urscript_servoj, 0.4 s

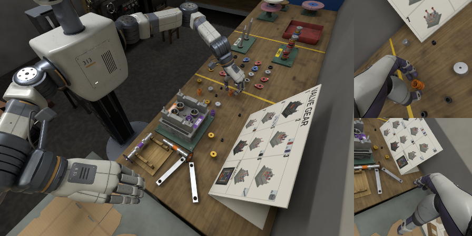R joints 76 53 -38 95 86 -94 -4, 563 -284 252, 0 0 -100, 76 65 0, 96, tips 15 -12 123, 21 106 124, 4 106 125, -13 107 122, -28 104 102. L joints 79 71 -84 104 63 -56 40, 581 370 35, 0 0 -100, -100 0 0, 31, tips 15 -24 125, 24 -70 125, 6 -70 125, -10 -40 66, -21 -39 60. Torso joints 625. Camera 766 -271 657, -40 44 -80, 80 60 -6
servoj([1.3325, 0.9228, -0.6709, 1.6509, 1.5049, -1.6399, -0.0665]) # right
rq_move(0) # right
set_thumb([0.015, -0.012, 0.123]) # right
set_index([0.021, 0.106, 0.124]) # right
set_middle([0.004, 0.106, 0.125]) # right
set_ring([-0.013, 0.107, 0.122]) # right
set_little([-0.028, 0.104, 0.102]) # right
servoj([1.3703, 1.2411, -1.4587, 1.8114, 1.0910, -0.9851, 0.7028]) # left
rq_move(172) # left
set_thumb([0.015, -0.024, 0.125]) # left
set_index([0.024, -0.070, 0.125]) # left
set_middle([0.006, -0.070, 0.125]) # left
set_ring([-0.010, -0.040, 0.066]) # left
set_little([-0.021, -0.039, 0.060]) # left
set_torso([0.625])

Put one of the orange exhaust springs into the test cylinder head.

servoj([1.3694, 1.2418, -1.4585, 1.8119, 1.0891, -0.9836, 0.7035]) # left
rq_move(201) # left
set_thumb([0.015, -0.030, 0.125]) # left
set_index([0.024, -0.065, 0.125]) # left
set_middle([0.006, -0.066, 0.125]) # left
set_ring([-0.010, -0.040, 0.065]) # left
